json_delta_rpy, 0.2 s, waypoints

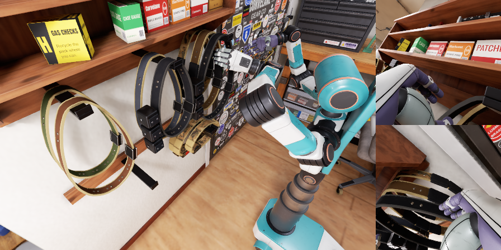R 494 -137 1312, -1 99 -12, 96 -3 -27, 93, tips 15 -10 122, 21 103 119, 4 105 123, -13 105 119, -28 101 98. L 523 132 1363, 98 -12 -13, -17 -82 -54, 34, tips 15 -23 122, 21 -72 123, 4 -72 123, -12 -71 120, -28 -74 108. Camera 73 841 1702, 51 -54 -67, -75 -66 -4

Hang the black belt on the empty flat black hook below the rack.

{"right": {"position": {"x": 0.1, "y": 0.1, "z": -0.1}}, "left": {"position": {"x": 39.1, "y": -0.3, "z": -0.5}, "rotation": {"roll": 0.0, "pitch": -0.2, "yaw": -0.1}, "grip": 0.31, "thumb": {"thumb_x": 0.0, "thumb_y": -2.5, "thumb_z": 0.0}, "index": {"index_x": 0.0, "index_y": 2.4, "index_z": 0.0}, "middle": {"middle_x": 0.0, "middle_y": 4.0, "middle_z": 0.0}, "ring": {"ring_x": 0.0, "ring_y": 3.2, "ring_z": 0.0}, "little": {"little_x": 0.0, "little_y": 3.2, "little_z": -0.2}}}
